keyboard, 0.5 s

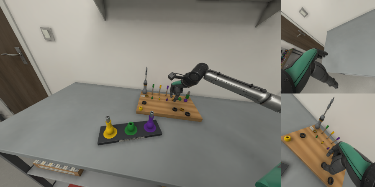R 213 303 474, -1 100 0, -11 0 99, 16, tips 15 26 124, 15 69 126, 6 44 74, -10 40 66, -22 39 60. L -462 150 207, 0 100 0, 35 0 -94, 96, tips 15 12 123, 21 -106 124, 4 -106 125, -13 -107 122, -28 -104 102. Base. Head -20 23. Camera 438, 3 51 86, 100 -5 0

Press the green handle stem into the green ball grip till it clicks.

R> d88 w78 e11 x1 middle 0 -1 1
